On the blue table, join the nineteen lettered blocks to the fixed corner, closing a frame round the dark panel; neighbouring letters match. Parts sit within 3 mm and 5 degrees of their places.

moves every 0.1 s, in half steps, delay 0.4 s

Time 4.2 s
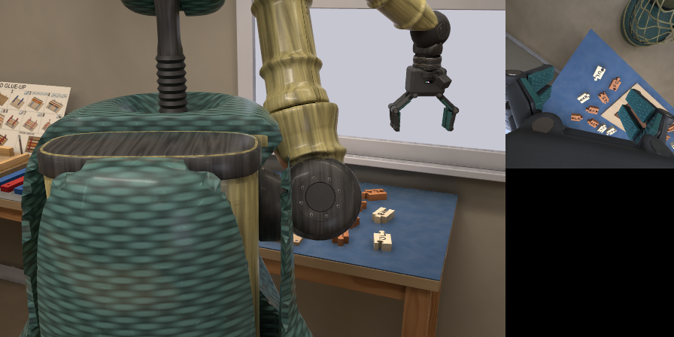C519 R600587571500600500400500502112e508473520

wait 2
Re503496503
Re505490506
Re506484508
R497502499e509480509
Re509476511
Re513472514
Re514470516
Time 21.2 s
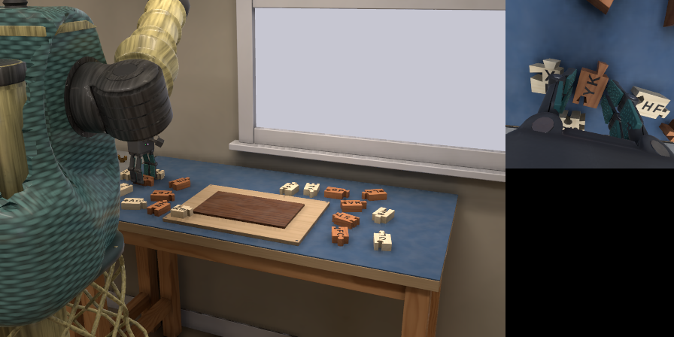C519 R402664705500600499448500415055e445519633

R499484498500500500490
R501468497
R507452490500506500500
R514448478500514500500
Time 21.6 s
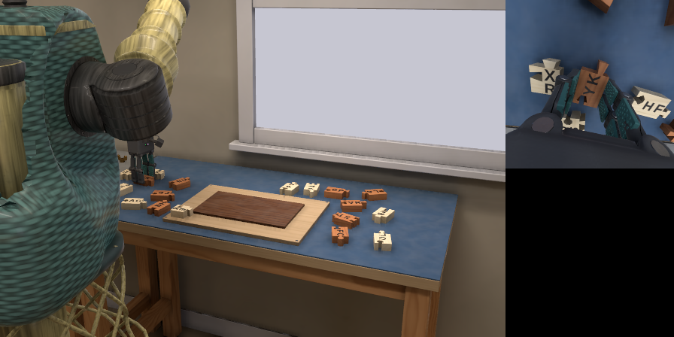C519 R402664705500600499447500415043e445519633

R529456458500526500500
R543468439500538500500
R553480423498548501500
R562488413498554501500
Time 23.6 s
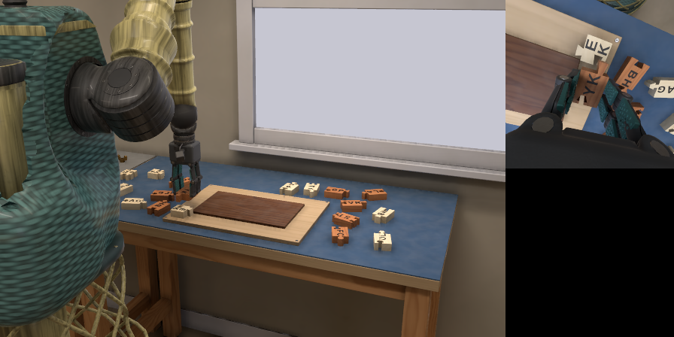C519 R450653641500600500408500538043e451478613

hold
hold
R498498501
hold
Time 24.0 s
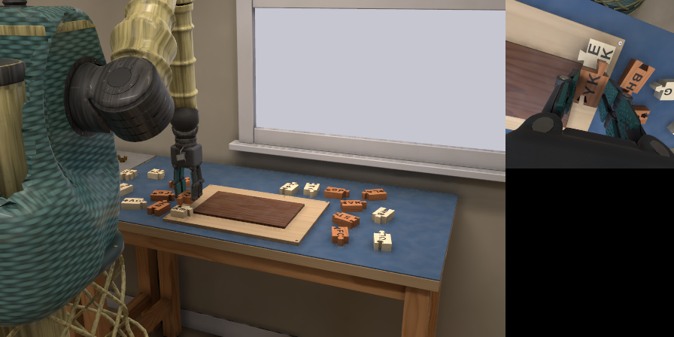C519 R450654640500600499408501539043e451478613

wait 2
R500502500
R500508500
R500510500
R500508500
R500506500
R498504501
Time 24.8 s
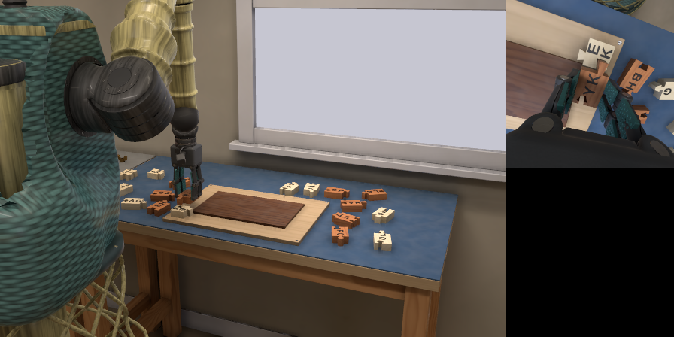C519 R450654640500600499408501539043e451479614

R498504501
hold
R499506498
R499512498
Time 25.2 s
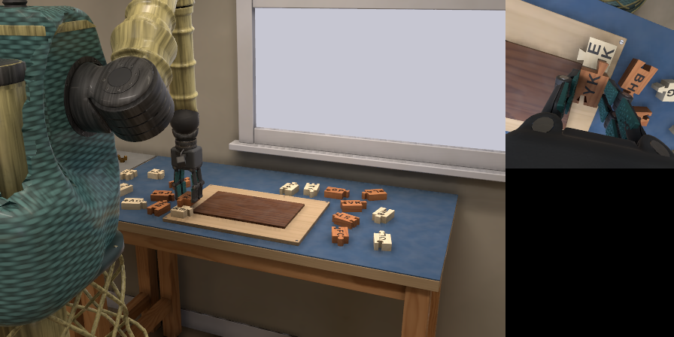C519 R450656640500600499408501539043e451480615

R500500500500500500500
hold
hold
hold
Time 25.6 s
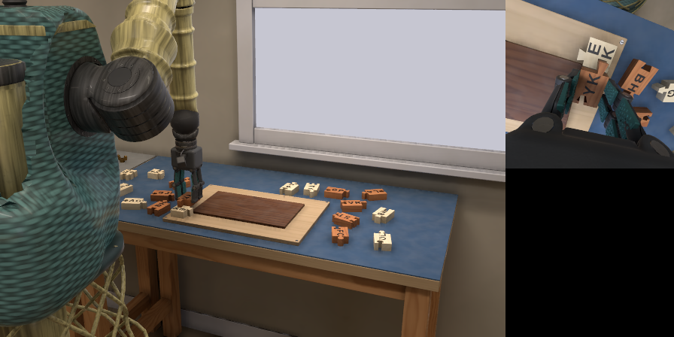C519 R450656640500600499408500539043e451481615

hold
hold
hold
R499494498
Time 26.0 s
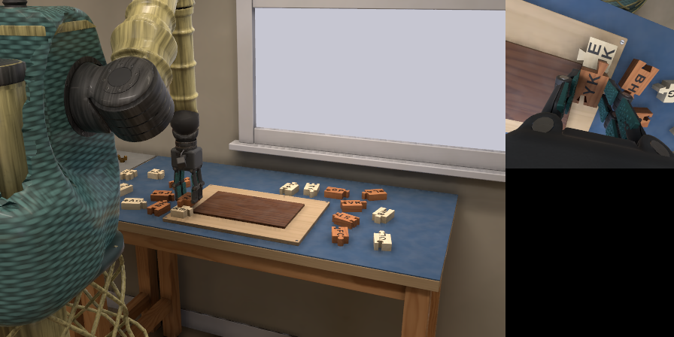C519 R450656640500600499408501539043e451481615

R499492498
hold
R500504500
R500512500
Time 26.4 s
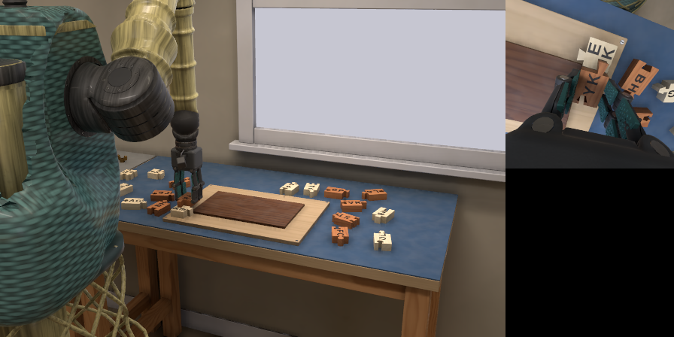C519 R450656640500600499408501539043e451480615

R500512500
R500510500
R500510500
R500512500501500497500
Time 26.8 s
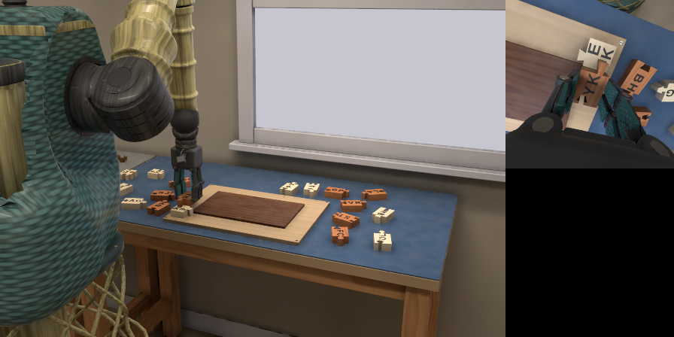C519 R450656640500600499408501539043e451481615

R500510500
hold
hold
hold
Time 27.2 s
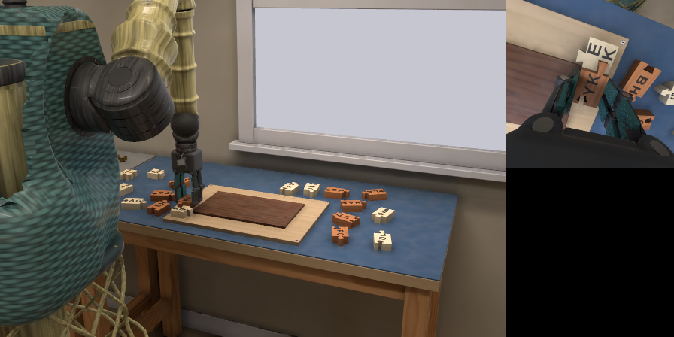C519 R450659640500600499408501539043e450483616

R500496500
R500492500500500500500
R500496500
R500502500
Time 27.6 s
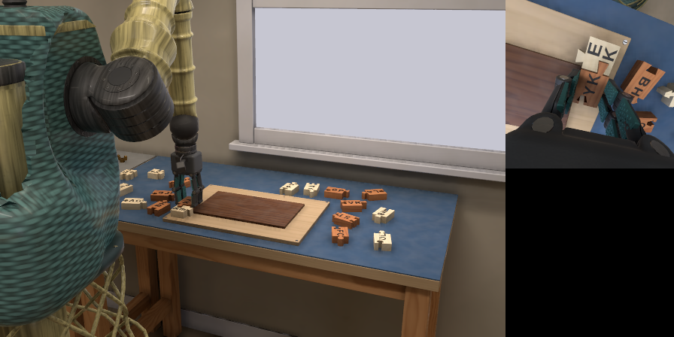C519 R450660640501600499408501539043e449483617

R500506500
hold
hold
hold
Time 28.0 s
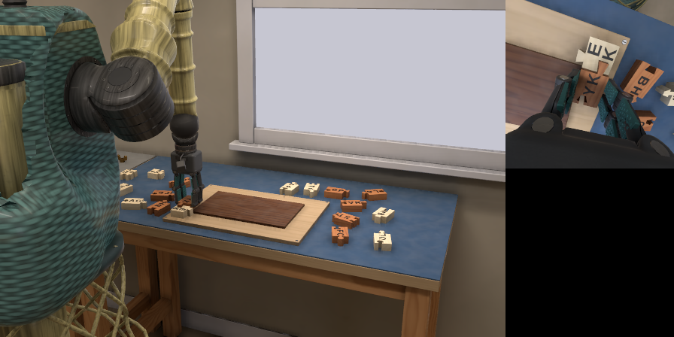C519 R450659640501600499408501539043e450483617

hold
hold
hold
R498500501
hold
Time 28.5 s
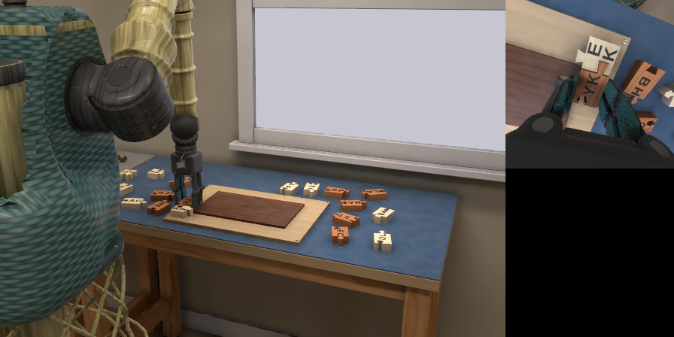C519 R450660640501600499408501539043e450484617

hold
R498496501
R500492500
hold
R500500500
R500506500
hold
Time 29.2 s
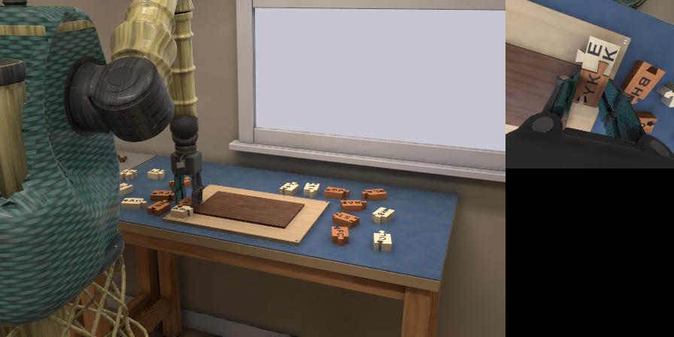C519 R450659640501600499408501539043e449483616

hold
hold
R498486501
R498474501
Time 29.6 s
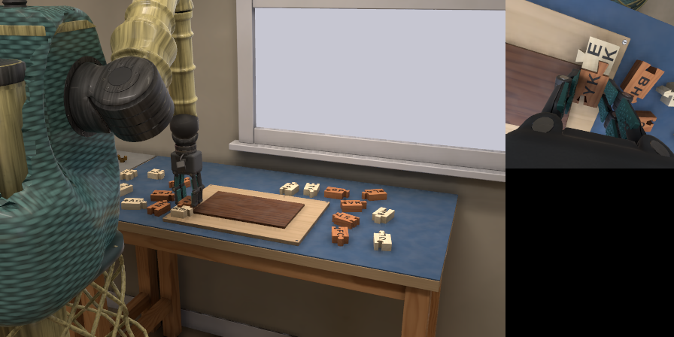C519 R450660640501600499408501539043e450483617

R498466501
R500468500
R499482498
R500494500
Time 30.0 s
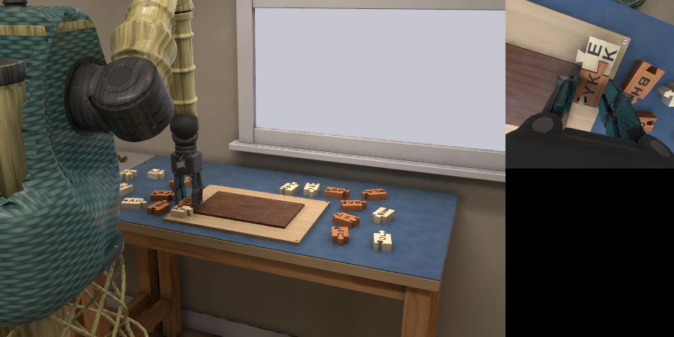C519 R450658640501600499408501539043e449481615

hold
hold
hold
hold
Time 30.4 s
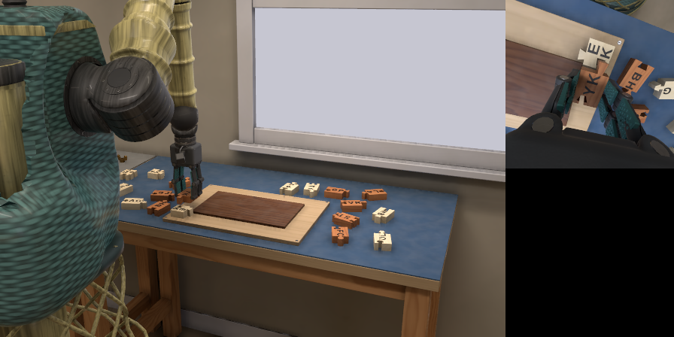C519 R450653640501600499408501539043e449478613

hold
R499502498
R499506498
R500510500
R500512500
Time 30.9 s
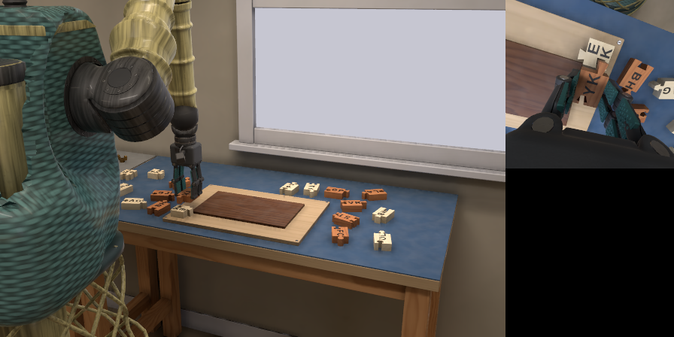C519 R450653640501600499408501539043e450478613

R502510499
R501506497
R499504498
R496504500
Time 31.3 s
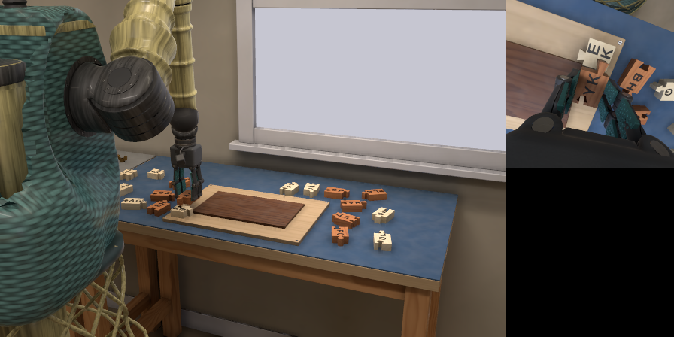C519 R450655640501600499408501539043e450479614

R498504501
R500504500
R500506500
R500510500
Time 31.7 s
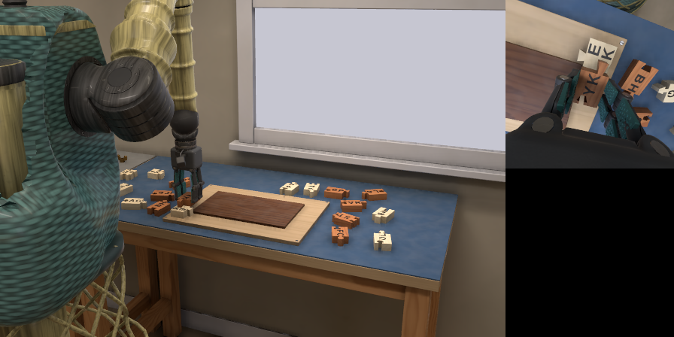C519 R450656640501600499408501539043e450480615

R500510500
R500510500
R500510500
R500512500
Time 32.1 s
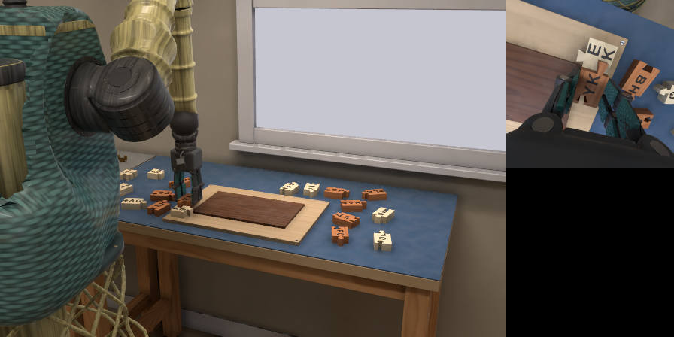C519 R450658640501600499408501539043e450482616

R500510500
R499506498
hold
hold
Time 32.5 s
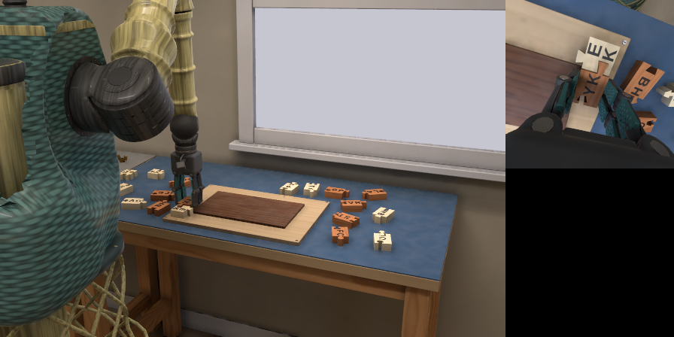C519 R450660640501600499408501539043e450484617

R500500500500500500512
hold
hold
hold
R500496500
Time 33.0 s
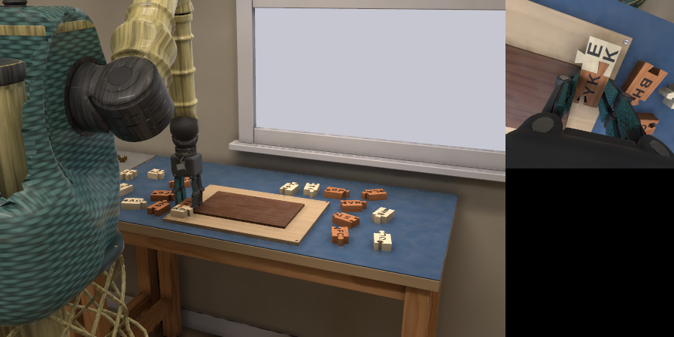C519 R450661640501600499408501539043e450485618

R500484500
R500470500
R510462502
R524460509
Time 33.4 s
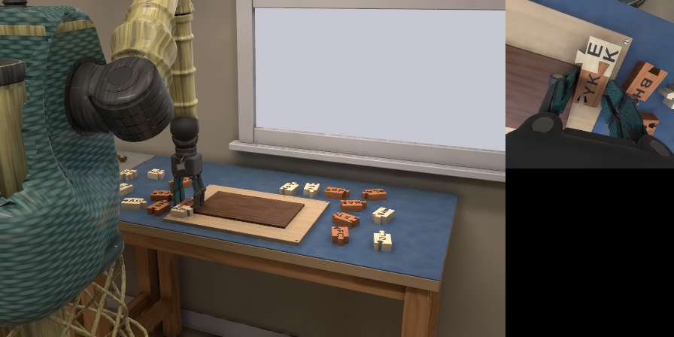C519 R450661640501600499408501539055e450484617

R548468518500498500500
R571476527501496502500
R592486533
R602494537500496500500
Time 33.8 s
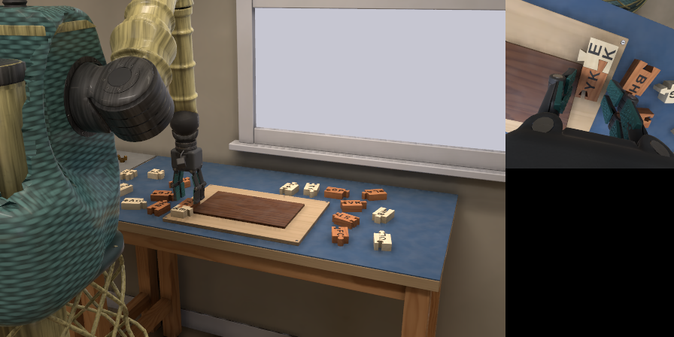C519 R452654641501600500408501539055e452478613

R605498538499496498500
R601498540499496498500
R604500541500496500500
R606500540500496500500
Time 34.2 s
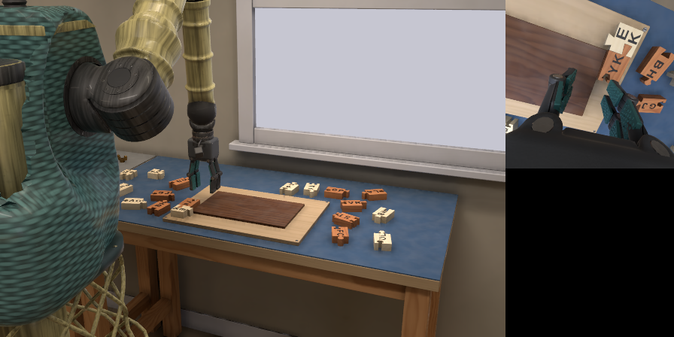C519 R468650647500600500407500537055e468478610

R607500538
R603500539502496499500
R601500540502496499500
R603500539499496498500
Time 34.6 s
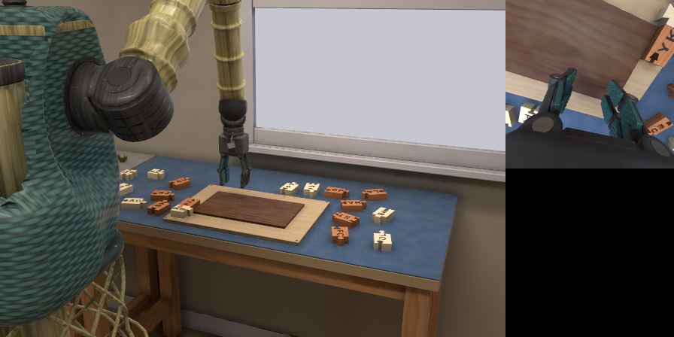C519 R491650656500600499406500534055e486482607

R606500540499496498500
R604500541502496499500e566542486
R600504536502496499500e564546487
R594508534
